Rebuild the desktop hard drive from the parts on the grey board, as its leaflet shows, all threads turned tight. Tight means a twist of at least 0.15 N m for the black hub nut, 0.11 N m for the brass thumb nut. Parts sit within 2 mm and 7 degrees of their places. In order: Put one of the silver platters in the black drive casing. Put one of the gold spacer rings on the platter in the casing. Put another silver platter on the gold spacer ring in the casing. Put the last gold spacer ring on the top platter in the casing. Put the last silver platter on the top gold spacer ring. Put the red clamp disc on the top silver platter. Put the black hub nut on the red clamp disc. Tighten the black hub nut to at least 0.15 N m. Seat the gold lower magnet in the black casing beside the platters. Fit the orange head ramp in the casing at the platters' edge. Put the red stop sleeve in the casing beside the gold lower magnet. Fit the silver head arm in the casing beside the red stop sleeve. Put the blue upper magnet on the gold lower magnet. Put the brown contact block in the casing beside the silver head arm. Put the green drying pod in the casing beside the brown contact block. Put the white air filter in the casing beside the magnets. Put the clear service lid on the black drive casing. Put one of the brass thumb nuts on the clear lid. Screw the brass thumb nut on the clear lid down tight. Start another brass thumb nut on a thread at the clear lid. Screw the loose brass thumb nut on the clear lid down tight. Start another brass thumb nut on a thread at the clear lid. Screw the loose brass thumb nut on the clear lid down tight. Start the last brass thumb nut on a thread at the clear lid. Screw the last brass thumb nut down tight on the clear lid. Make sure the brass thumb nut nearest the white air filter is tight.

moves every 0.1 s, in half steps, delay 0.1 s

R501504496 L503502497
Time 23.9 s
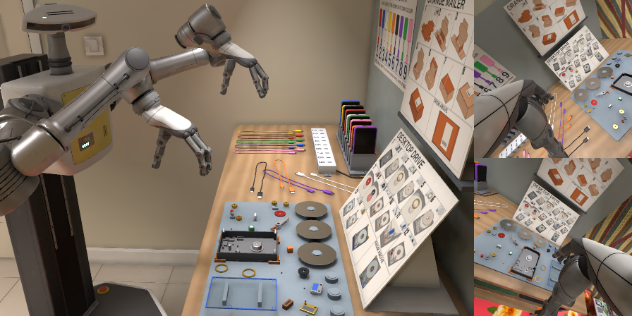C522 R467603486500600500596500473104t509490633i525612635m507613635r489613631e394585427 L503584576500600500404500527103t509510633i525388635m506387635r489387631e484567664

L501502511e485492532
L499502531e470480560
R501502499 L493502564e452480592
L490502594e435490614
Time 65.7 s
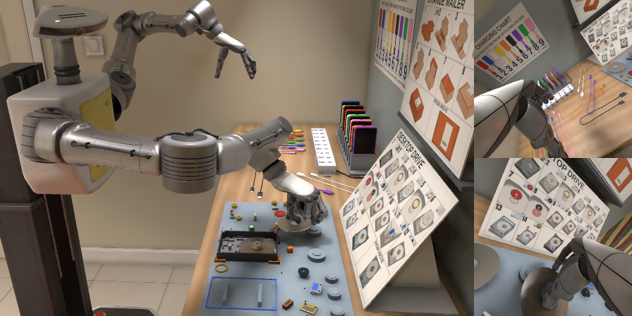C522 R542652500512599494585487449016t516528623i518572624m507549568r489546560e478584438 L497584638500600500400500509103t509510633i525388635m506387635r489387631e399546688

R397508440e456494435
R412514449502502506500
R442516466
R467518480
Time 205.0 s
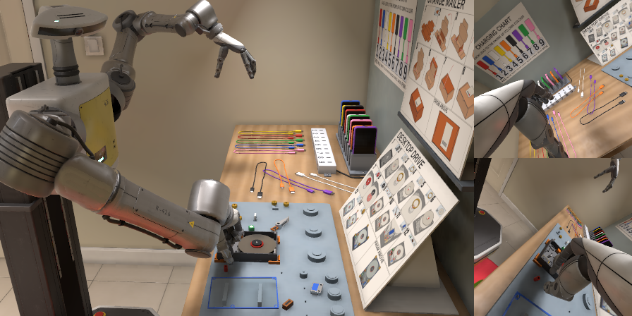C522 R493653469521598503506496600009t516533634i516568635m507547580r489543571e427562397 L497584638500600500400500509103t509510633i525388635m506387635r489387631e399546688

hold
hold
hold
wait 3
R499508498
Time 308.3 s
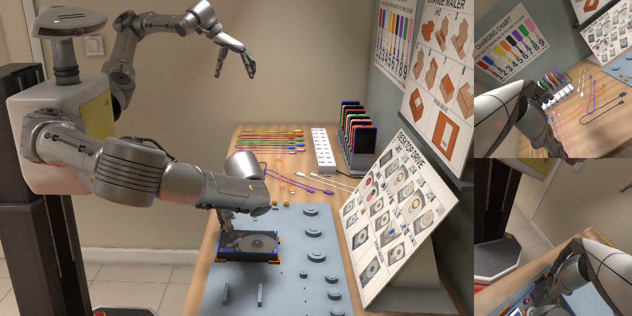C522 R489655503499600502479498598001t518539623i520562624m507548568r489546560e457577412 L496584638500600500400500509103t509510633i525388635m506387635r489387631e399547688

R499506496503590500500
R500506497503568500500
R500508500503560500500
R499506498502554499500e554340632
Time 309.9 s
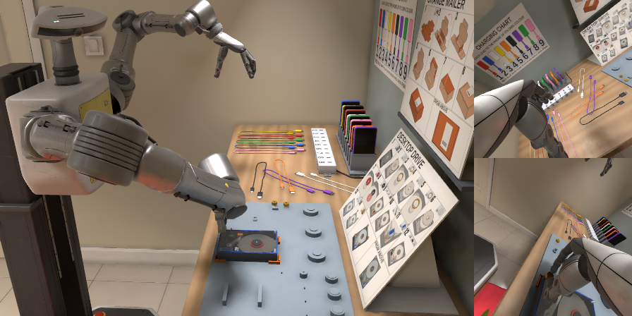C522 R489655502500600502510498599004t517536623i519564624m507548568r489546560e451565410 L496584638500600500400500509103t509510633i525388635m506387635r489387631e399546688

R503502500504374502500m500498508r500497507
R503502500502372503500i499504500m499498508r500498507
R500504500500374503500t500499500m499500506r500499506
R501502502498372501500m499501504e586498608
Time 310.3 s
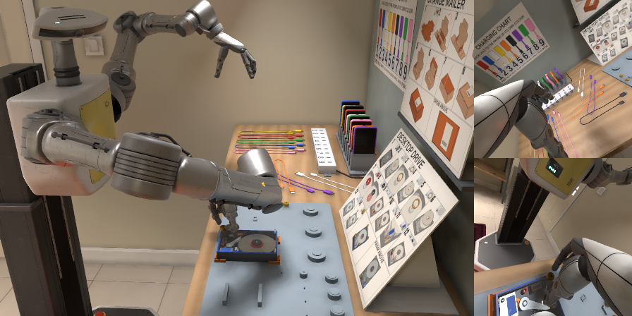C522 R489655503497600503430496572011t516531623i518571624m507546577r489543568e462577418 L497584638500600500400500509103t509510633i525388635m506387635r489387631e399547688

R501502502498372501500
R503502500497374500500r500500501e566472615
R502504499497374500500e555464614
R500500497497372500500
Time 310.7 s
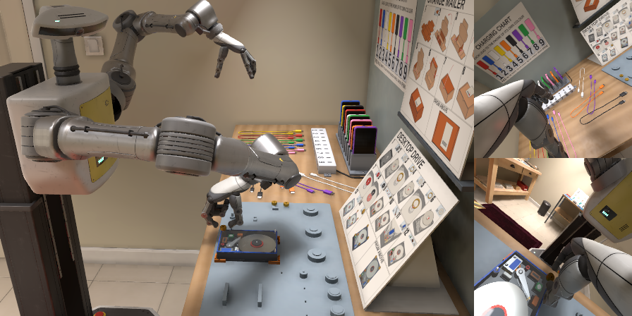C522 R489655503496600502400496502012t516531623i518571624m506547579r489543571e477576438 L497584639500600500400500509103t509510633i525388635m506387635r489387631e399546688

R500502497497372500500m500500501
R500502497497372500500e523458580
R500502497496374498500
R502500496499374498500
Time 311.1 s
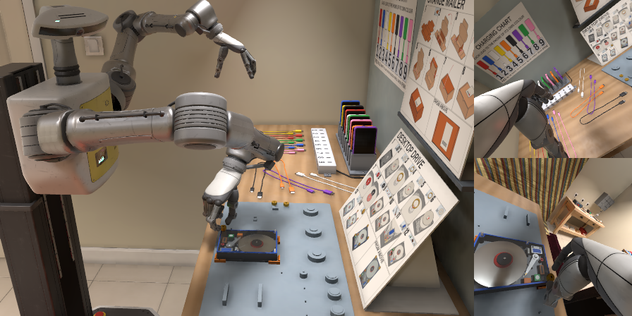C522 R488655503497600498445496416012t516531623i518571624m506547580r489543571e483569453 L497584638500600500400500509103t509510633i525388635m506387635r489387631e399546688

R501500494499372498500e499448538
R502500493499372498500
R502502496499374498500
R503502498500374500500
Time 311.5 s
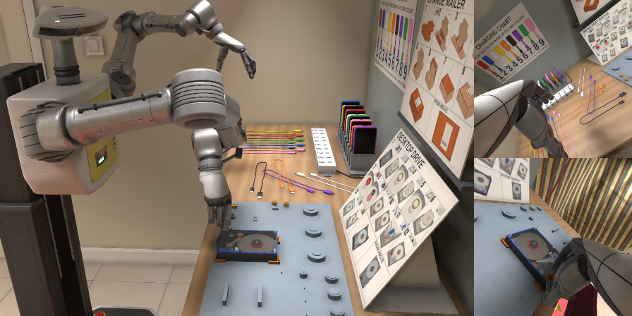C522 R488655502501600496531496405012t516531623i518571624m506547580r489543571e482560458 L496584639500600500400500509103t509510633i525388635m506387635r489387631e399547688

R504502495500374500500
R504500495502374499500
R504500495502372499500
R503500498502372499500
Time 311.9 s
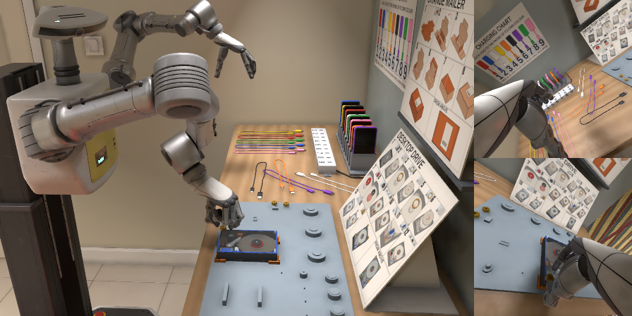C522 R489655502503600498593497465012t516531623i518571624m506547580r489543571e476551448 L497584638500600500400500509103t509510633i525388635m506387635r489387631e399547688

R503504498503374500500e428458417
R503504498503388500500e434474425
R502502496504432499500
R502500496504474499500
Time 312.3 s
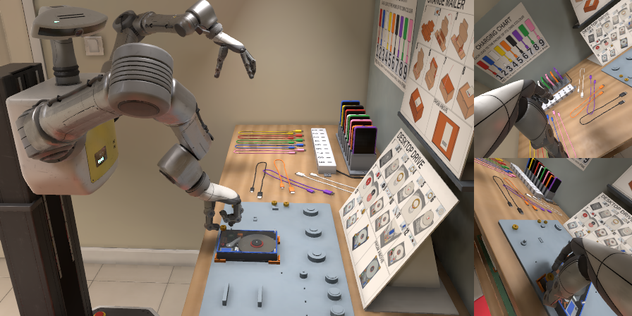C522 R489655502503600500590497544012t516531623i518571624m506547580r489543571e462544430 L496584638500600500400500509103t509510633i525388635m506387635r489387631e399547688

hold
hold
R503504498t501503500i500497500
R502506496500508500500t501506500i500494500
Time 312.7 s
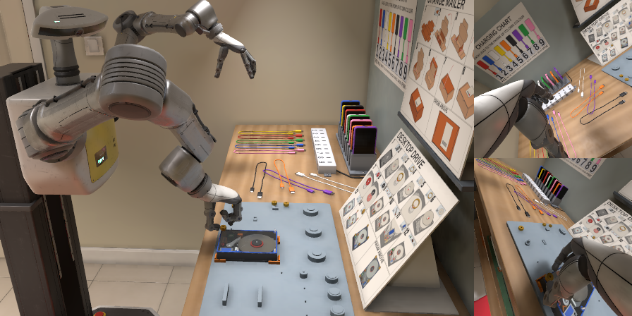C522 R489655502503600502588496548012t516531623i518571624m506547580r489543571e459544427 L497584639500600500400500509103t509510633i525388635m506387635r489387631e399547688

R502506496500550500500
R502504499500594500500t501506500i500494500e567542560
R500504500500620500500t501506500i501494500
R500502500499626498500t500501499i501494499e590546617
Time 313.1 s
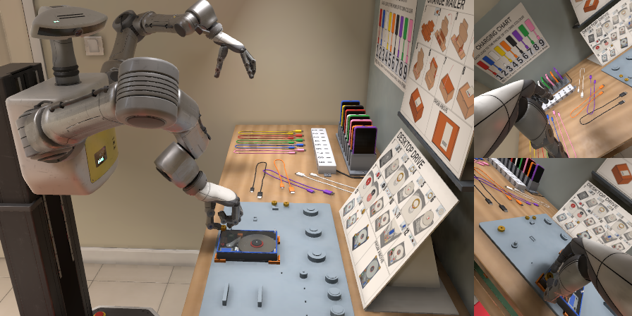C522 R489655502503600501600497507004t517536623i518565624m506547580r489543571e464549430 L496584638500600500400500509103t509510633i525388635m506387635r489387631e399547688

R500504500497628500500i501494499
R501504502497628500500t501505499i500498499
R501506502498628501500t501509498i500496498m500500498r500500499e550552587
R503506500497626502500t501509498m500500497r500500497e537528582
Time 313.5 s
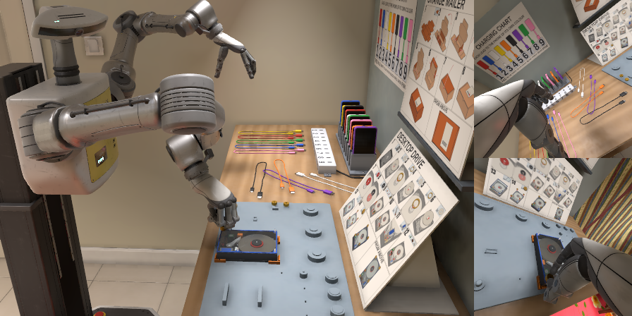C522 R488655502503600498575497434002t517535623i519560624m506547580r489543571e478560447 L497584639500600500400500509103t509510633i525388635m506387635r489387631e399547688

R503506500497626502500t501508498m500500496e527510572
R506506501497626500500t501508498m500500497r500500497e518508554
R506506501499628498500t501508498m500500497r500501497
R506506498500628500500t501507498e505538494
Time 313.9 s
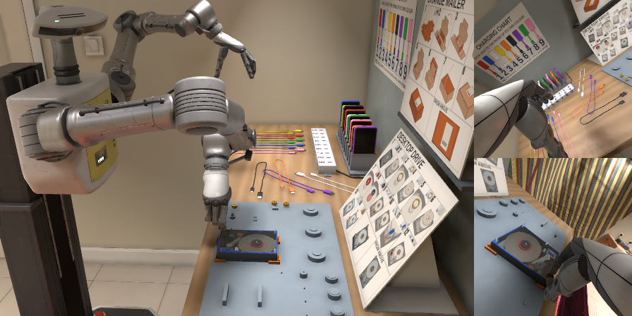C522 R488655503500600496484496401001t517537623i519561624m507547576r489543568e483563458 L496584639500600500400500509103t509510633i525388635m506387635r489387631e399546688

R508506497501626502500i501494497m500500498r500501498
R508506497500628500500t500508497i501493497m500500498r500501498
R506506495500626500500t501509497i502492496m500500497r500501498
R506506495500628500500t501509497i502491496r500501498
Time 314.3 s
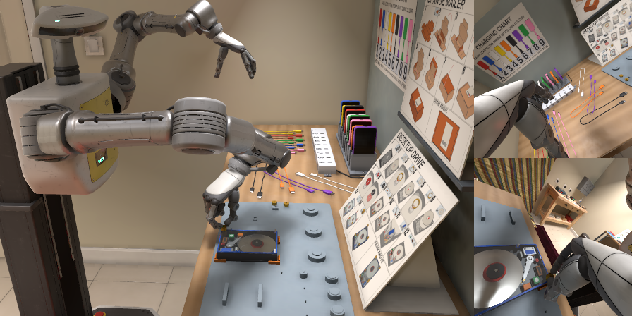C522 R488655503497600497419496441001t517538623i519562624m507547574r489545565e482571451 L496584639500600500400500509103t509510633i525388635m506387635r489387631e399546688

R506506495502628499500t501510496i502491495m500501497r500501498
R505506494502628499500t501511496i502490495r500501498
R505506494502626499500t500511496i501490495m500501498r500501498
R505506494501628502500t501511496m500500498
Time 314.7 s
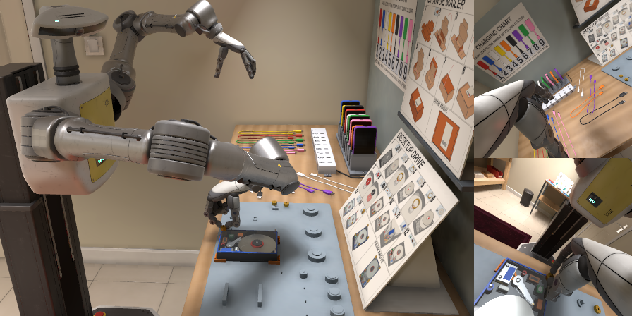C522 R489655503496600500403497526001t518538623i520562624m507548570r489546562e474577433 L496584638500600500400500509103t509510633i525388635m506387635r489387631e399546688

R505506494503628500500t501511496m500500498r500500499
R505506494502628499500t501511496r500500499
R504506492502628499500t501511496
R502506493503624500500t501511496e444426465
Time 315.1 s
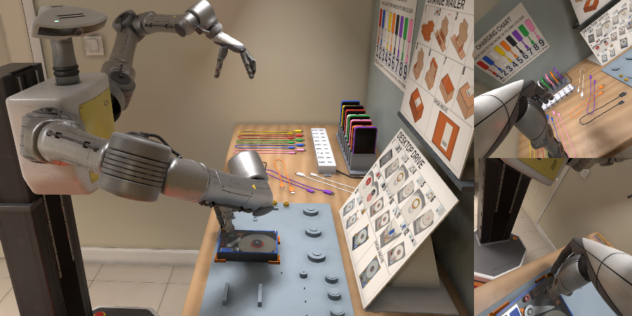C522 R489655503499600502470498595001t518538623i519562624m507548568r489546561e459576414 L496584638500600500400500509103t509510633i525388635m506387635r489387631e399546688

R502506493503606500500t500511496
R502508496503586500500t500511496
R502508499503576500500t500511496
R502506496502558499500t500511496
